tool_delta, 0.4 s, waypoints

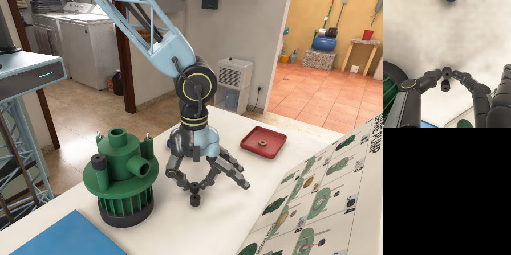R 22 435 458, 4 100 1, 100 -4 7, 21, tips 0 -23 176, 30 124 158, 0 21 178, -30 124 157. Base. Camera 467, 2 51 86, 100 -3 0

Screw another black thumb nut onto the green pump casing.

R500500495500500500483t500515495i500487510m500478491r500488510 B500500500
